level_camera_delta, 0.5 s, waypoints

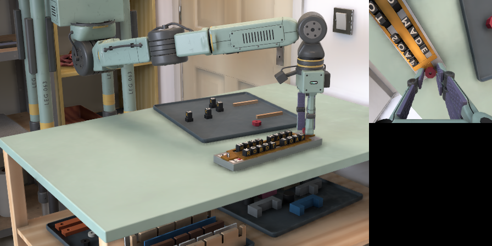R 299 487 1465, 0 100 0, -3 0 100, 28. Base. Camera 534, -1 31 95, 100 2 0

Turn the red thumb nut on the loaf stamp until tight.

R500489500500430500500 B500500500
